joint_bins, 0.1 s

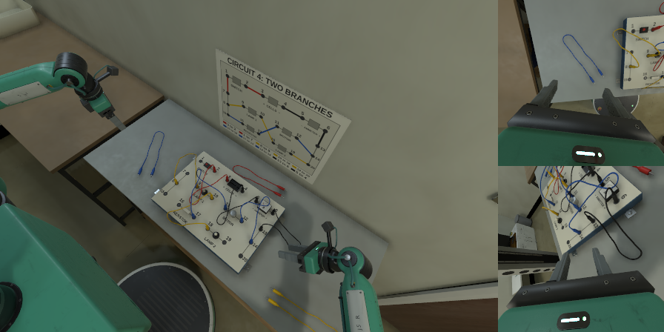R joints 64 70 -74 101 -52 73 -43, 503 -305 124, -18 72 -67, 83 -25 -49, 45. L joints 77 83 -62 122 -88 94 -156, 467 423 256, 17 -5 -98, -25 -97 0, 90. Torso joints 598. Base. Camera 262 -276 898, 45 28 -84, 61 -79 6

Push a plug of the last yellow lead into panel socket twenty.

119 137 130 134 132 121 96 105 128 128 128 128 128 128 128 210 128 128 128 128
